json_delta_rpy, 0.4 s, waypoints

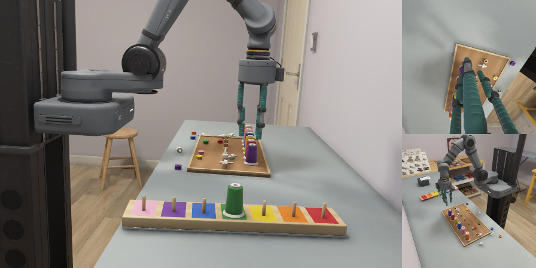R 525 13 116, 1 -1 -100, -55 -84 0, 46. Base. Camera 430 -1025 335, -5 97 -22, 100 6 5

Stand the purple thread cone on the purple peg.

{"arm": {"position": {"x": 8.3, "y": 52.0, "z": -21.4}, "rotation": {"roll": 0.3, "pitch": 0.0, "yaw": 3.1}}}
